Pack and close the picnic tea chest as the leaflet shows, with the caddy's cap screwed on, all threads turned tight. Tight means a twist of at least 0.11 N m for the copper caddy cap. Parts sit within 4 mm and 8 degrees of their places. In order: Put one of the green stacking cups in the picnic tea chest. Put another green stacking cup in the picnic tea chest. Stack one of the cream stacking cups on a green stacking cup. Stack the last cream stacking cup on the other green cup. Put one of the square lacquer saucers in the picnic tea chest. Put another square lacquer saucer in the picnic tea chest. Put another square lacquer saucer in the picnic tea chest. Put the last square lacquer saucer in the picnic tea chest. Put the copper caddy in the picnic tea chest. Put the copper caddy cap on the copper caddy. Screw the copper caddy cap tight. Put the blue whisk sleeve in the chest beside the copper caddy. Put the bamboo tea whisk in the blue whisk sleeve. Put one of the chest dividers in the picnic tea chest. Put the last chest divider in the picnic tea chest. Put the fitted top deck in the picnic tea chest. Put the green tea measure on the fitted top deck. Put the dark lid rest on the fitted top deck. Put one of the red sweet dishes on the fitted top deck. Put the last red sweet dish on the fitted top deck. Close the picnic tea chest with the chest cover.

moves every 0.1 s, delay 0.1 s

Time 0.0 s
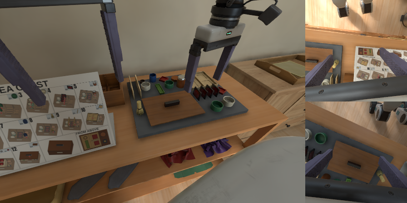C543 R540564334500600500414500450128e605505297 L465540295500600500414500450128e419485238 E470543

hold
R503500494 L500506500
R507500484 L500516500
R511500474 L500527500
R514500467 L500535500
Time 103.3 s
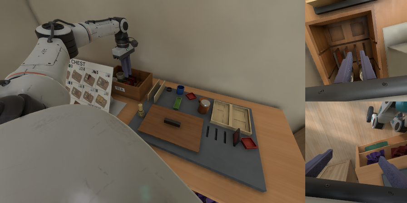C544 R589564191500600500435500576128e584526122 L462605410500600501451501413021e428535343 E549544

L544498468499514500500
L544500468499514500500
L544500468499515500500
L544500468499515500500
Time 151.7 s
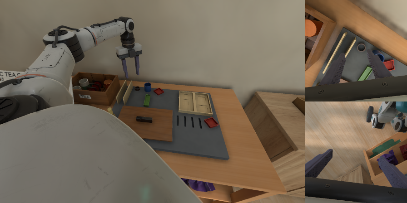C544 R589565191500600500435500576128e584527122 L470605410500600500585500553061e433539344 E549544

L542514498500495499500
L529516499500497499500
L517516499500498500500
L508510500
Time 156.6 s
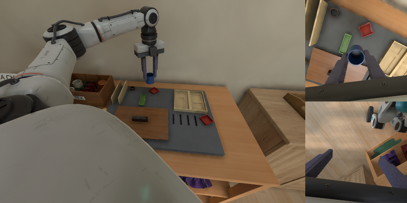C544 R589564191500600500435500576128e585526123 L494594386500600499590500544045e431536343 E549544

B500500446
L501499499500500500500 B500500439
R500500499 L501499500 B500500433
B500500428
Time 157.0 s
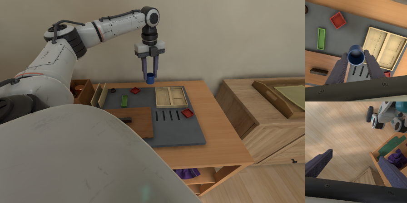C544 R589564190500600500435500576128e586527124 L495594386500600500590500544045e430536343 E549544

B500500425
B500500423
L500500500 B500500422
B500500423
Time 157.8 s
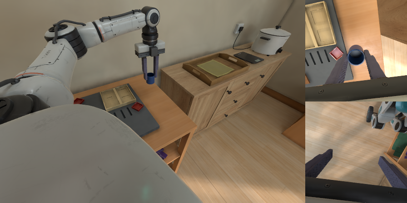C544 R589564190500600500435500576128e586527124 L495594387500600500590501544045e431536343 E549544

L499500500 B500500449
B500500458
L499500500 B500500468
R500500501 B500500478
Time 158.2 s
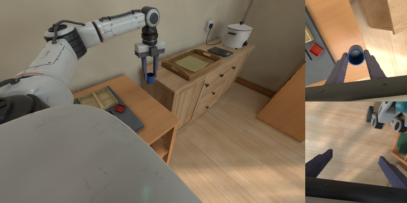C544 R589564190500600500435500576128e585527123 L495594387500600500590500544045e432536344 E549544

L499500500 B500500489
R500500501 L498500500 B496500497
B485500500
B470500500
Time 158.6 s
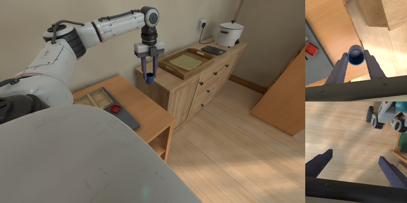C544 R589564191500600500435500576128e584526122 L494594386500600500590501544045e433536344 E549544

B457500500
B448500501
B444500501
B447500500
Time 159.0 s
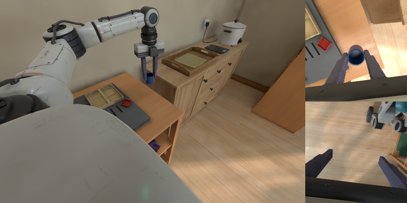C544 R589564191500600500435500576128e586526124 L494594386500600500590500544045e435536346 E549544

B455500499
B466500500
B481500500
B495500502
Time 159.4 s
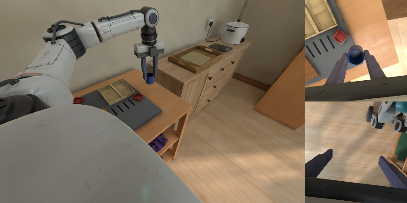C543 R589564191500600500435500576128e585526123 L494593387500600500590500544045e434536345 E549544

B502500508
B502500517
B500500526
L498499500 B499500534
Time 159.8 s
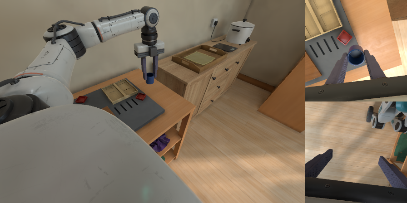C544 R589564191500600500435500576128e583526120 L494594386500600500590501544045e434536345 E549544

B499500543
R501500501 B500500551
R500500501 L499500500 B500500558
B500500563
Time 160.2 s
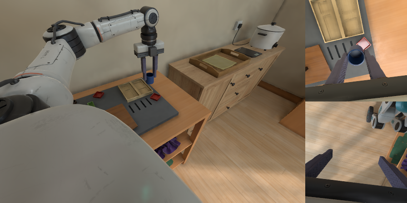C544 R589564191500600500435500576128e582526119 L494594387500600500590500544045e436536345 E549544

B500500569
B500500573
L499500500 B500500576
B500500578
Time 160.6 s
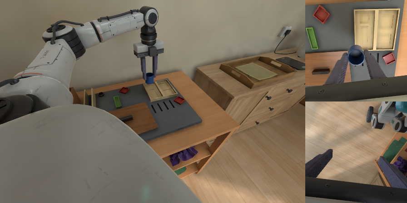C544 R589564191500600500435500576128e581526119 L494594387500600500590500544045e436536345 E549544

R500500501 B500500580
B500500580
B500500579
B500500576
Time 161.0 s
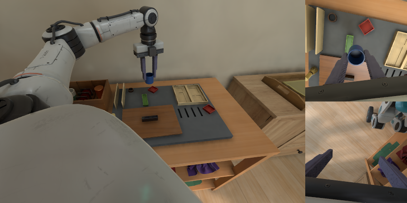C544 R589564191500600500435500576128e581525119 L493594387500600500590500544045e436536345 E549544

B500500573
B500500569
R500500499 B500500564
L501500500 B500500558
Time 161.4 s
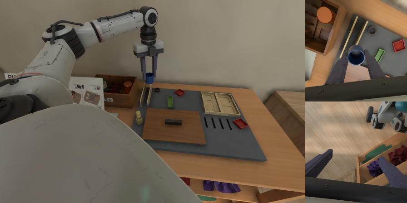C544 R589564191500600500435500576128e581525119 L493594387500600500590500544045e436536345 E549544

B500500551
B500500543
B500500535
B500500526
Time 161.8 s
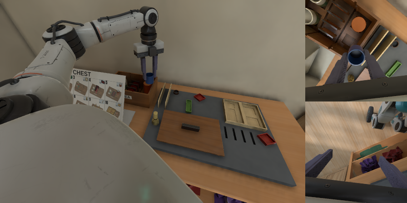C544 R589564191500600500435500576128e583526120 L494594387500600500590500544045e434536345 E549544

R500500499 L501500500 B500500517
L502500499 B500500508
hold
hold
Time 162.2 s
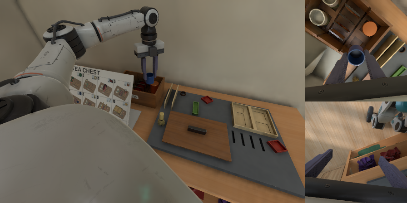C544 R589564191500600500435500576128e584526122 L494594386500600500590500544045e433536344 E549544

hold
hold
L500511500
L500523500
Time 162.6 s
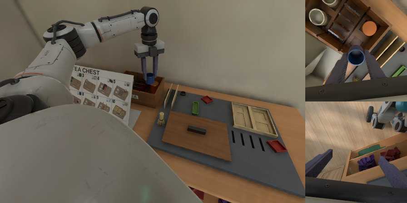C544 R589564191500600500435500576128e584526122 L494594386500600500590500544045e433536344 E549544

L499534500
L500541500500501499500
L500544500
L500542500
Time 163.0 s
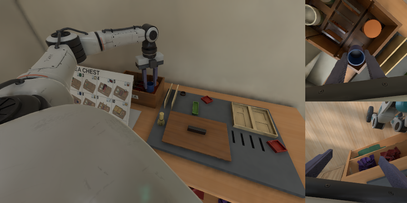C544 R589564191500600500435500576128e584526122 L494610386500600499590500543045e432540344 E549544

L500535500
L500526500
L500516500
L500510499
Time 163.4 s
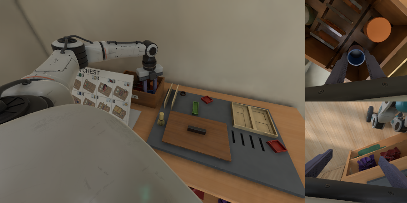C544 R589564191500600500435500576128e584526122 L494624386500600499590500543045e433545344 E549544

L500508499
L500508500
L500505500
hold
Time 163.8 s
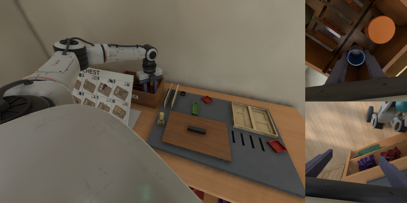C544 R589564191500600500435500576128e584526122 L494628386501600500590500543045e433546344 E549544

L500500500
Le500496500
hold
hold
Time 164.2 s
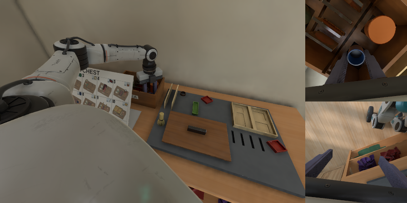C544 R589564191500600500435500576128e584527122 L494628386501600500590500543045e433546344 E549544

L500500500500500500510
L500500500500500500506
hold
hold
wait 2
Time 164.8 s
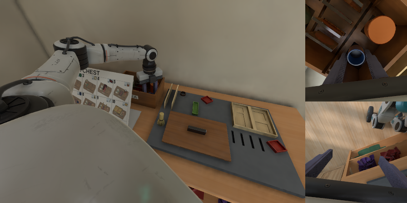C544 R589565191500600500435500576128e584527122 L494628386501600500590500543051e433545344 E549544

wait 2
L500488500
L500475500
L500463500
L501457497500499501500
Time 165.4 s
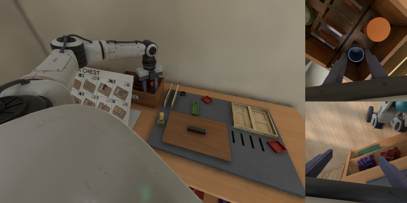C544 R589565191500600500435500576128e584527122 L494621386501600500590500543051e433544344 E549544

L505461483500494501500
L509470468500489500483
L513482456500486500500
L515491449499484500500
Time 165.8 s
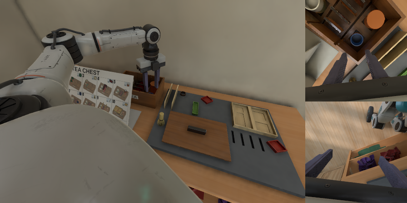C544 R589565191500600500435500576128e584527122 L497605377501600501585499553051e430540343 E549544

L516497446499483501500e500497499
L516500446499483501500e503495501
L515501449499484500500
L514501454499486500500
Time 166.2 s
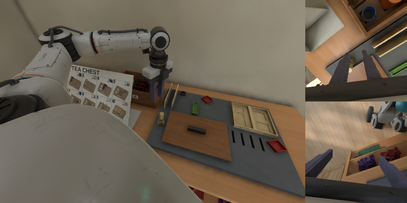C544 R589564191500600500435500576128e584526122 L504604353499600501569500573034e429539343 E549544

L511502463499489500500
L508502473499492500500
L504501486498495500500
hold
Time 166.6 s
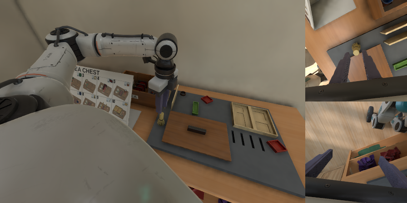C544 R589564191500600500435500576128e584526122 L508604339499600501557500582034e433539344 E549544

hold
L501509501500501499500
L502518502
L501522501
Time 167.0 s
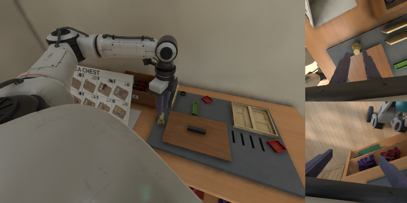C544 R589564191500600500435500576128e584526122 L508607339500600500557500582034e433539344 E549544

L501522501
L500519500
L499514500
L500507500
